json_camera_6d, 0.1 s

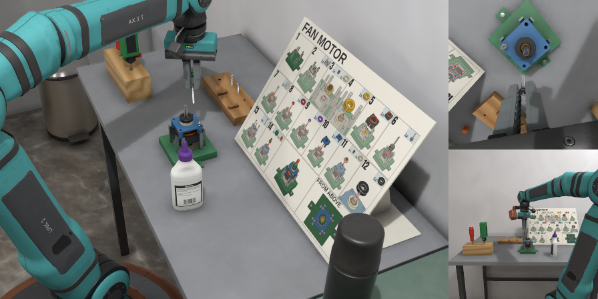R -73 -154 1343, 0 78 63, -100 -6 8, 8. Camera 889, 0 -78 -62
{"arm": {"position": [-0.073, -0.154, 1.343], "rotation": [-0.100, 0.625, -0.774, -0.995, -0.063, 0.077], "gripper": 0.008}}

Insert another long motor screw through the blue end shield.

{"arm": {"position": [-0.076, -0.145, 1.345], "rotation": [-0.103, 0.623, -0.775, -0.995, -0.069, 0.077], "gripper": 0.000}}
